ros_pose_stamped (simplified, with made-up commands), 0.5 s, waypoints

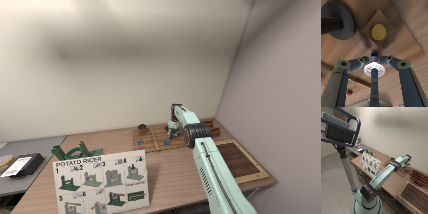R 684 -6 52, -6 12 -99, -96 -27 2, 30, tips 0 -23 146, 20 11 146, -19 12 147. Base. Camera 57 195 731, 84 -14 -53, -17 -99 0
pose: {position: {x: 0.6842, y: -0.0059, z: 0.0522}, orientation: {x: -0.795, y: 0.603, z: 0.060, w: 0.031}}
gripper: {position: 0.0296}
thumb: {thumb_x: 0.0000, thumb_y: -0.0232, thumb_z: 0.1464}
index: {index_x: 0.0195, index_y: 0.0114, index_z: 0.1464}
middle: {middle_x: -0.0195, middle_y: 0.0116, middle_z: 0.1467}
base: {forward: 0.0000, left: 0.0000, turn_left: 0.000}

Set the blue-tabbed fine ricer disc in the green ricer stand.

pose: {position: {x: 0.6834, y: -0.0063, z: 0.0216}, orientation: {x: -0.792, y: 0.607, z: 0.060, w: 0.032}}
gripper: {position: 0.0300}
thumb: {thumb_x: 0.0000, thumb_y: -0.0233, thumb_z: 0.1465}
index: {index_x: 0.0197, index_y: 0.0115, index_z: 0.1466}
middle: {middle_x: -0.0197, middle_y: 0.0118, middle_z: 0.1468}
base: {forward: 0.0001, left: 0.0001, turn_left: 0.000}
